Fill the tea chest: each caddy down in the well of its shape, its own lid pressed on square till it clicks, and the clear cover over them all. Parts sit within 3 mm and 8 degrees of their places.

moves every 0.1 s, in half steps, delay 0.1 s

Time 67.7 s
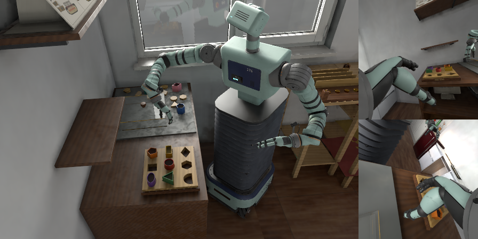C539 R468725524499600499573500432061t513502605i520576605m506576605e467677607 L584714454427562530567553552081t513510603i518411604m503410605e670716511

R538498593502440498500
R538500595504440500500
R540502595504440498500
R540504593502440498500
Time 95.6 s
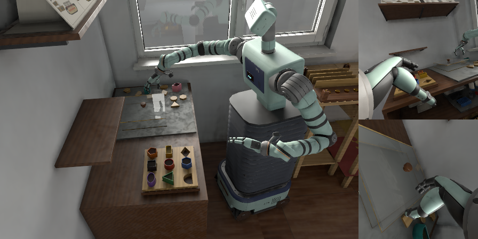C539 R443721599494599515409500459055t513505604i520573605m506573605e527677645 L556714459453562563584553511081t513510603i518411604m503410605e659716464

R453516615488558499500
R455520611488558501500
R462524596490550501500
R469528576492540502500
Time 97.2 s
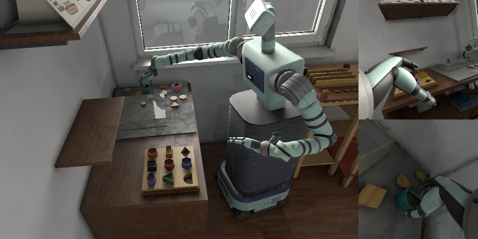C539 R427737636500600500401500516055t513505604i520573605m506573605e523682639 L556714459453562563584553511081t513510603i518411604m503410605e659716464

R502510498t500509500i500491500m500492500
R502504498t500512500i500488500m500488500
Rt500512500i500488500m500488500
Rt500510500i500495500m500494500
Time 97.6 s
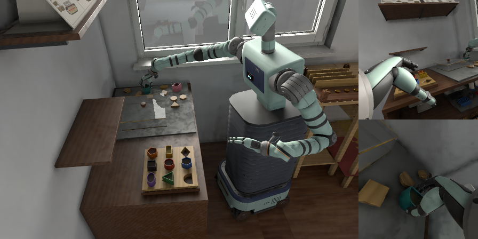C539 R427741636500600500401500516041t513512605i520565605m506566605e523684638 L556714459453562563584553511081t513510603i518411604m503410605e659716464

Rt500502500i500499500m500498499
Rt501512498i499495499m499494498
R502492498t501521495i499490498m499489496
R504476494500496500500t502524493i499488497m499488496
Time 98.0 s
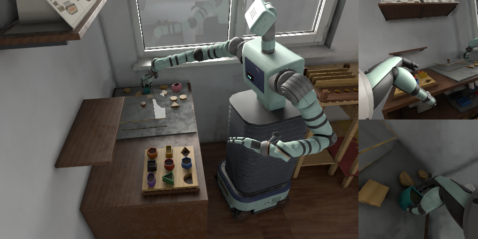C539 R427741636500600500401500516035t513515605i520562606m506563606e523684637 L556714459453562563584553511081t513510603i518411604m503410605e659716464

R509458485500490500500t502525493i499486497m500485496
R520446463500476500500
R532438444500460500500
R541430426500448500500
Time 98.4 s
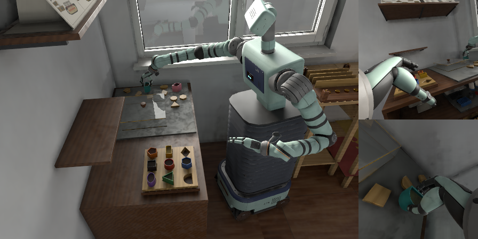C539 R429734632500600500400500506033t513516605i521561605m506562606e525681641 L556714459453562563584553511081t513510603i518411604m503410605e659716464

R545430415500440500500
R547440413498438498500
R548452411498438498500
R548468411498438498500
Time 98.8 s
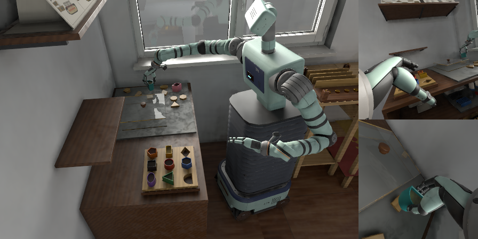C539 R439720614499600501407500464033t513516605i521560605m506562606e529676648 L556714459453562563584553511081t513510603i518411604m503410605e659716464

R548480411498438498500
R548484411498436498500
R548484411498436500500
R548486411498438500500
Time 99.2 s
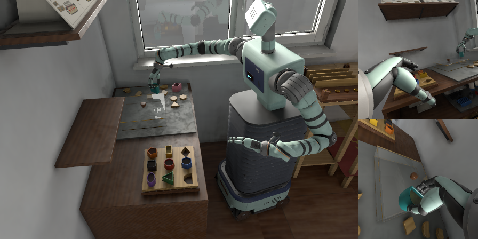C539 R449715595500600501433500425033t513516605i521560605m506562606e528676646 L556714459453562563584553511081t513510603i518411604m503410605e659716464

R548488411500438498500
R548488411500438498500
R548490411498438500500
R548490411498438500500
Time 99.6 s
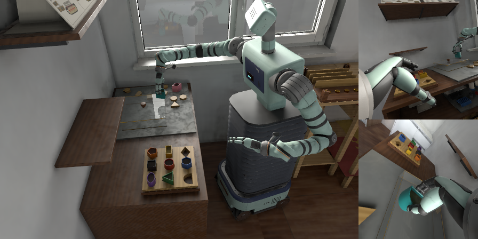C539 R460713576500600501475501403033t513516605i521560605m506562606e522679639 L556714459453562563584553511081t513510603i518411604m503410605e659716464

R548490411500438498500
R548492409500436498500
R548494411498438500500
R547494413498440500500
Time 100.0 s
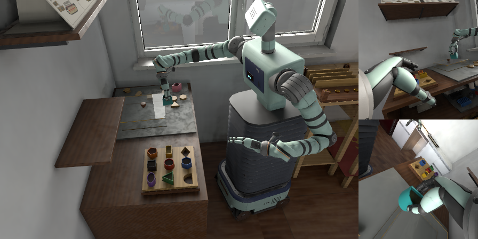C539 R470712556500600501522501403033t513516605i521560605m506562606e514681626 L556714459453562563584553511081t513510603i518411604m503410605e659716464

R547494413500438500500
R547496413500438500500
R547498415500442500500
R541500426500448500500
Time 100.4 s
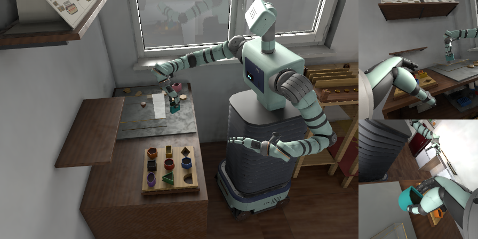C539 R480712536500600500565500424033t513516605i521560605m506562606e507680608 L556714459453562563584553511081t513510603i518411604m503410605e659716464

R534502438500456500500
R527502456498468500500
R518502471498480500500
R511500487500490500500
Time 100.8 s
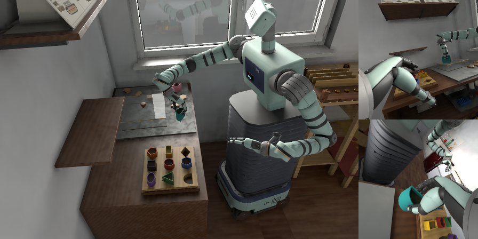C539 R488713522500600500587500450033t513516605i521560605m506562606e504679592 L556714459453562563584553511081t513510603i518411604m503410605e659716464

hold
hold
hold
hold
hold
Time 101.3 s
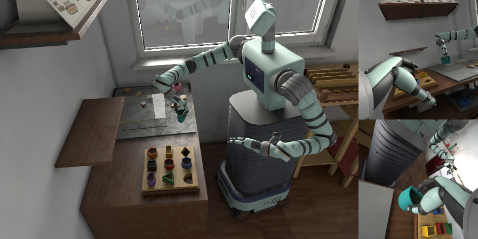C539 R489714520500600500589500454033t513516605i521560605m506562606e504679589 L556714459453562563584553511081t513510603i518411604m503410605e659716464

hold
R502498504
hold
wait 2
B501500503
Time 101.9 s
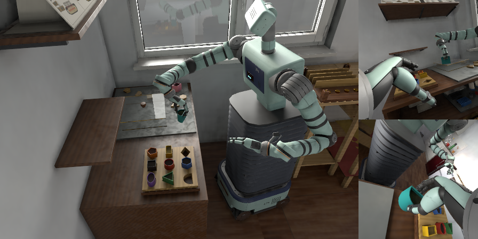C539 R489714521500600500589500454033t513516605i521560605m506562606e504679590 L556714459453562563584553511081t513510603i518411604m503410605e659716464

B505502513
B511504527
B517507540
B522509552
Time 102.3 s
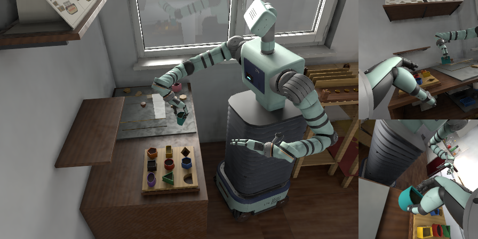C539 R488714512500600500591500459033t513516605i521560605m506562606e500679583 L559714454449562560583553516081t513510603i518411604m503410605e660716465

B526510561
B528511568
B529512571
B529512571
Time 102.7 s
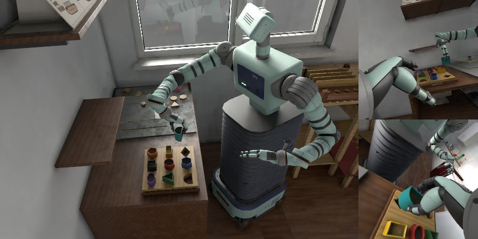C539 R486714480500600500597500478033t513516605i521560605m506562606e485679555 L566714436439562549579553532081t513510603i518411604m503410605e664716467

B529512569
B526511563
B522509554
B518507543
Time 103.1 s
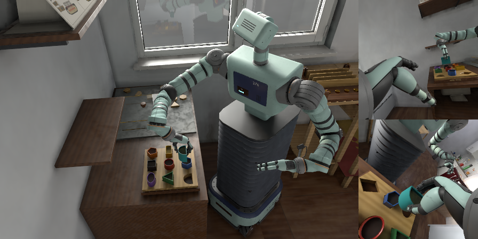C539 R491714446500600501600500498033t513516605i521560605m506562606e475679519 L579714420430562536571553547081t513510603i518411604m503410605e668716471

B513505531
B507503516
R500496504498500500500
hold
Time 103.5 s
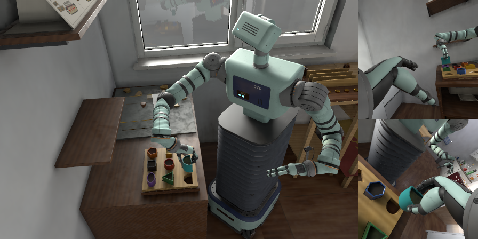C539 R495714434500600500600500506033t513516605i521560605m506562606e473679502 L585714415427561530567553553081t513510603i518411604m503410605e670716473

hold
hold
hold
hold
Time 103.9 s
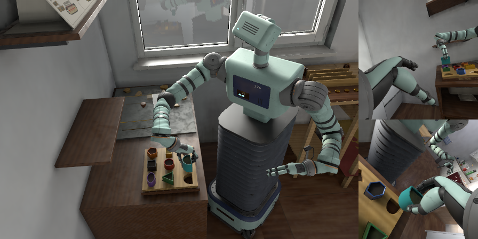C539 R495714434500600500600500506033t513516605i521560605m506562606e473679501 L584714415427562530567553552081t513510603i518411604m503410605e670716473

hold
hold
R502510504
R502526504
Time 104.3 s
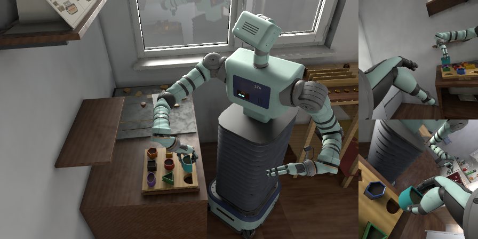C539 R495714434500600500600500505033t513516605i521560605m506562606e473679502 L584714415427562530567553552081t513510603i518411604m503410605e670716472

R500538506
R500544506
R502538506
R504526506
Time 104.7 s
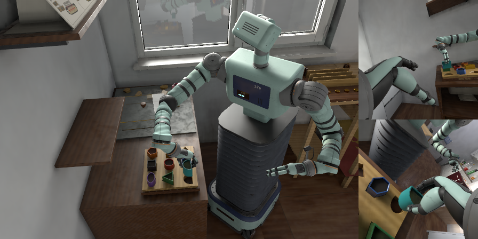C539 R495724435500600500600500505033t513516605i521560605m506562606e475684503 L584714415427562530567553552081t513510603i518411604m503410605e670716472

R502510504
hold
R500498502
hold
R500498502500502500500
R500504502
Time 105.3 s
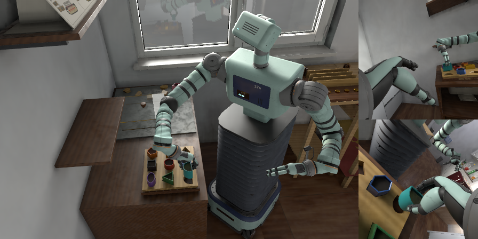C539 R495726435500600500600500505033t513516605i521560605m506562606e476686503 L584714415427562530567553552081t513510603i518411604m503410605e670716472

R500512500500504500500
R500518500
R502520500
R502522502
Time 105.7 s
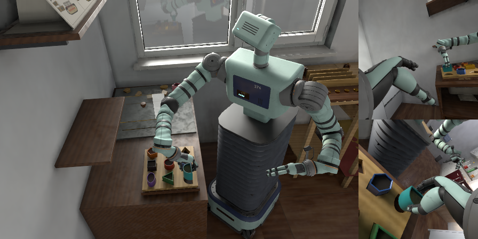C539 R495730435500600500600500503033t513516605i521560605m506562606e476688503 L584714415427562530567553552081t513510603i518411604m503410605e670716472

R502522502
R500518502
R500512502
R500510502
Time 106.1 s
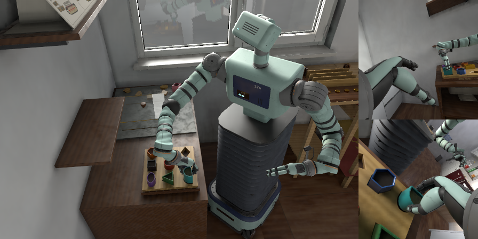C539 R495735435500600500600500503033t513516605i521560605m506562606e478691503 L584714415427562530567553552081t513510603i518411604m503410605e670716472

R502508502
R500506502
hold
hold
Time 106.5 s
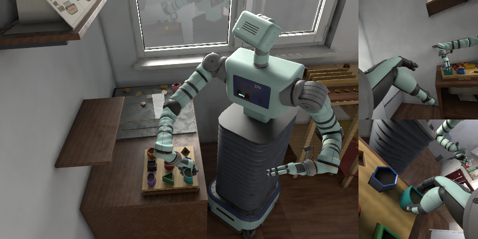C539 R495737435500600500600500503033t514516605i521560606m506561606e479692503 L585714415427562530567553552081t513510603i518411604m503410605e670716472

hold
R502502504
R502506502
R500508502
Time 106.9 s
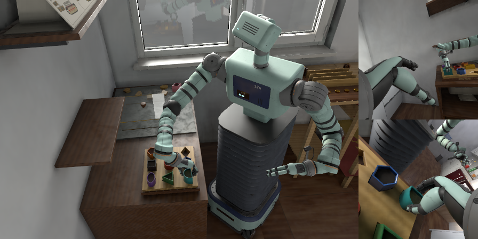C539 R495738435500600500600500503033t514516605i521560606m506561606e479692503 L584714415427562530567553552081t513510603i518411604m503410605e670716472

R500510502
R500508502
R500504502t501520495i498490497m499490496
Rt500507499i499497499m500496499
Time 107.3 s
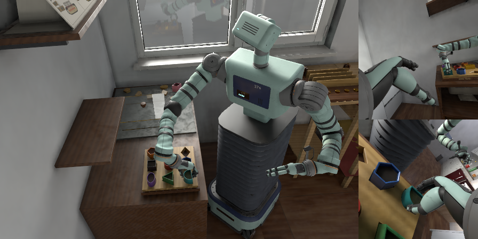C539 R495740435500600500600500503033t514516605i521560605m506561606e480693503 L584714415427562530567553552081t513510603i518411604m503410605e670716472

Rt500499500i500501500m500501500
Rt500499500i501501500m500501500
Rt500499500i500502500m500502500
Rt500498500i500502500m500502500
R502496502t500495500i500506500m500506500
R502496502t499491500i500510500m500509500
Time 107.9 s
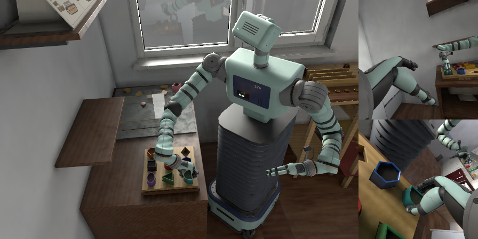C539 R495741435500600500600500503039t514512605i521564605m506565606e480693503 L584714415427562530567553552081t513510603i518411604m503410605e670716472

Rt499494500
Ri499504500
hold
R500496502
Rt500501500
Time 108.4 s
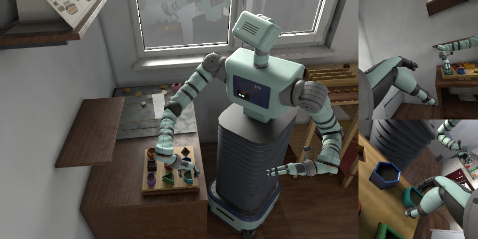C539 R495741435500600500600500503054t513506605i520572605m506573606e480693503 L584714415427562530567553552081t513510603i518411604m503410605e670716472

R500494502m499500500
R502490502
R502476502
R500458502
R500440504
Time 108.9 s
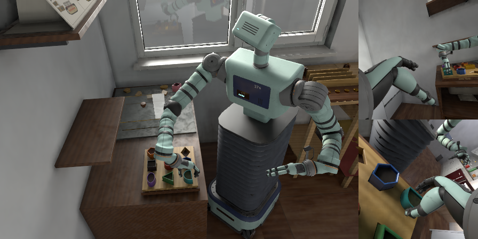C539 R495738435500600500600500503053t513506605i520572605m505573606e479692503 L584714415427562530567553552081t513510603i518411604m503410605e670716472

R500428502
R500438502
R500456502
R500476502
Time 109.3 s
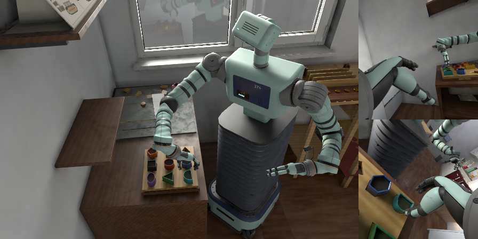C539 R495725435500600500600500503053t513506605i520572605m505573606e475686503 L584714415427562530567553552081t513510603i518411604m503410605e670716472

hold
hold
hold
B496499496
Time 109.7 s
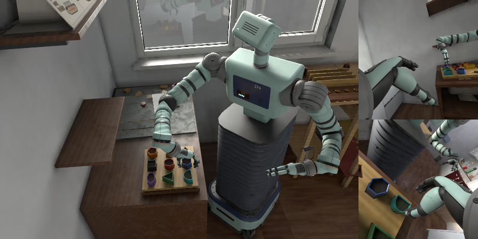C539 R495722435500600500600500503053t513506605i520572605m505573606e474684503 L584714415427562530567553552081t513510603i518411604m503410605e670716472

B485496482
B470493465
B457491452
B450490444
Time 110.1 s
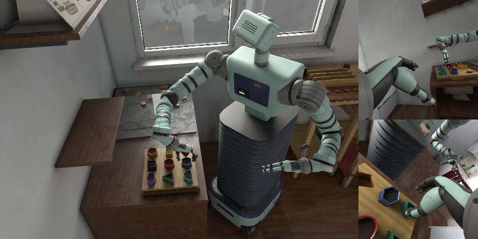C539 R494723450501600501600499496053t513506605i520572605m505573606e477684516 L581715423430562536571552547081t513510603i518411604m503410605e671716475

B450490442
B455491448
B466493461
B481496478
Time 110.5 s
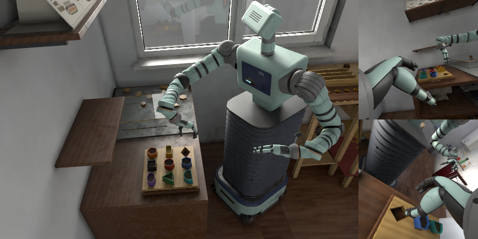C539 R497722486500600499598500479053t513506605i520572605m505573606e491684553 L579714446437562547577553535081t513510603i518411604m503410605e675716480

hold
hold
hold
hold
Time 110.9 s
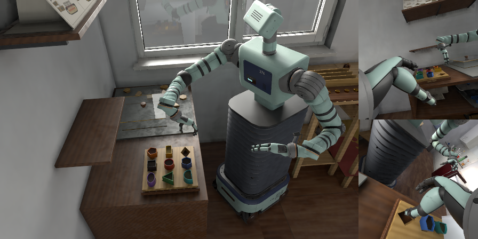C539 R497723490501600500597499477053t513506605i520572605m505573606e495684561 L578715447438562549578553533081t513510603i518411604m503410605e676716480

hold
hold
hold
R500498500
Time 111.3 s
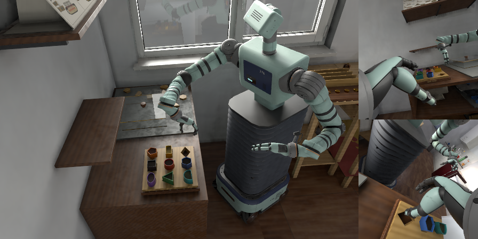C539 R498722490500600500597500477053t513506605i520572605m505573606e495684561 L579714448438562548578553533081t513510603i518411604m503410605e676716481

hold
hold
R497494516500510500500
R490492533500522500500
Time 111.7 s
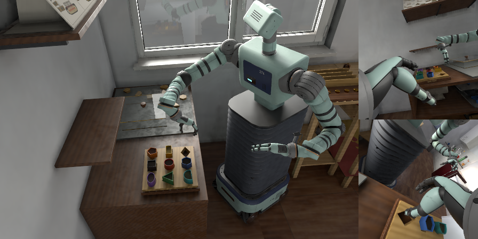C539 R498722490500600500597500476053t513506605i520572605m505573606e495684561 L579714448438562548578553533081t513510603i518411604m503410605e676716480

R485490549500532500500
R480490563500542500500
R475492577500552500500
R473492584500558500500
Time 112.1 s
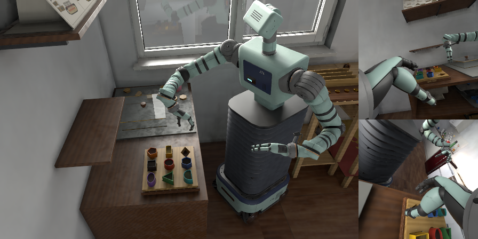C539 R493721502500600500586500450053t513506605i520572605m505573606e493686576 L579714448438562548578553533081t513510603i518411604m503410605e676716480

R475494587500560498500
R477496587500560498500
R479496589500560500500e537496610
R481498589500560500500
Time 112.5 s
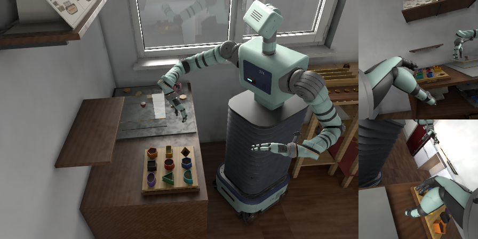C539 R487720521500600500554500416053t513506605i520572605m505573606e497686603 L579714448438562548578553533081t513510603i518411604m503410605e676716480

R483498587500560498500
R483498585500558500500
R485500587500558500500
R487500587500560500500
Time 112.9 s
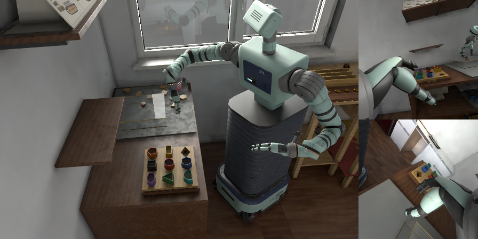C539 R483720540500600499510500401053t513506605i520572605m505573606e507681626 L579714448438562548578553533081t513510603i518411604m503410605e676716480

R489500587502560500500e562452574
R491500588502560498500e562456562
R493502588500560500500e565460554
R493504588500560500500e567476546
